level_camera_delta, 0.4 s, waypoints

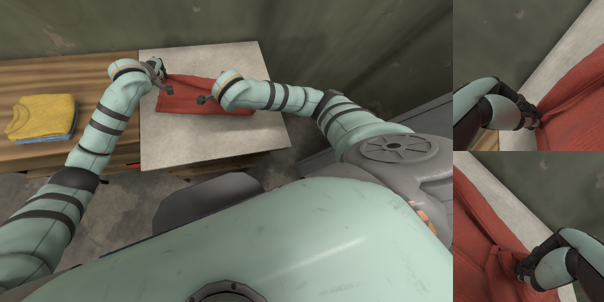R 21 444 359, 0 98 17, 4 -17 98, 0, tips 11 35 104, 17 37 104, 3 42 106. L -199 452 415, 0 96 27, 0 27 -96, 0, tips 13 -39 105, 19 -44 106, 4 -40 105. Base. Head -20 63. Camera 476, 6 95 30, 100 -6 0

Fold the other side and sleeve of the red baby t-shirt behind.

R500505498497500500501t508538475i497477484m501484490 L499503494491500500500t506460472i495530481m501514491
